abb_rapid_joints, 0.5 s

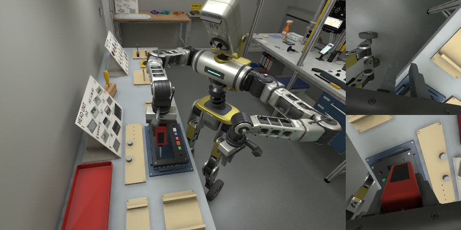R joints 102 -4 -93 52 -78 95 9, 516 43 1108, 0 0 -100, 73 -68 0, 42. L joints 88 69 -85 118 91 -93 -52, 380 290 1033, 0 0 -100, 98 -20 0, 21. Torso joints 473. Base. Camera 877 424 1645, -57 -51 -64, -70 72 5
T_ROB_R: MoveAbsJ [102.3,-4.0,-92.7,51.6,-78.3,95.0,8.9], vmax, fine, tool0;
T_ROB_R: g_MoveTo 41.9;
T_ROB_L: MoveAbsJ [88.3,69.0,-85.0,117.8,91.0,-93.3,-52.5], vmax, fine, tool0;
T_ROB_L: g_MoveTo 21.0;
Set_torso [472.6];
Set_base [0.0,0.0,0.0];

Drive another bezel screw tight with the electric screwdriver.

T_ROB_R: MoveAbsJ [104.8,-7.1,-90.3,65.9,-75.3,94.3,31.8], vmax, fine, tool0;
T_ROB_R: g_MoveTo 31.9;
Set_base [0.0,-0.1,0.0];
